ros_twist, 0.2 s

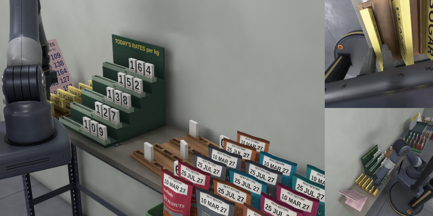R 198 429 68, 0 1 -100, 95 31 1, 15. Base. Camera -165 -1448 762, 40 84 -37, 90 -43 -2

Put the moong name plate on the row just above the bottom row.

twist: {linear: {x: 0.000, y: 0.000, z: 0.000}, angular: {x: 0.00, y: 0.00, z: 0.00}}
gripper: {position: 0.000}
cmd_vel: {linear: {x: 0.000, y: 0.000}, angular: {z: 0.00}}
